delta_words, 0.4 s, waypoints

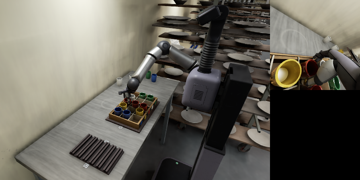R -34 623 928, 1 100 1, -31 -1 95, 64, tips 13 0 104, 20 77 105, 6 77 105, -8 34 55. Base. Camera 696, 2 50 86, 100 -4 0

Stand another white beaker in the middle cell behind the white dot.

R left 11 up 36 away 50 ccw 2 close 2t500501501i500500500m500500500r500500500 B500500500
